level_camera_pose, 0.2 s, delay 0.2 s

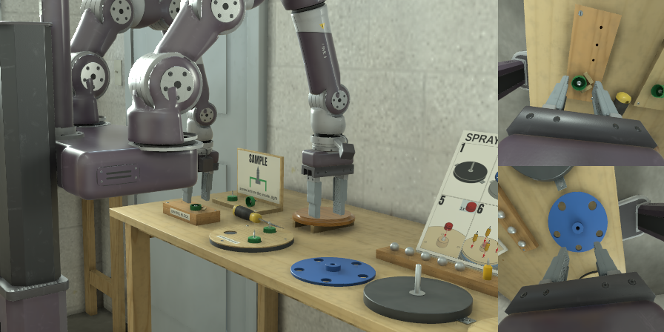R 159 319 1357, 0 100 0, -88 0 -47, 48. L -136 382 1768, -7 99 8, 80 1 60, 46. Base. Camera 447, 0 17 99, 100 -1 0
R540580589500600500412500453048 L466595692493599508580501560046 B500500500

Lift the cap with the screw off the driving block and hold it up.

L466593693468585541580501560046
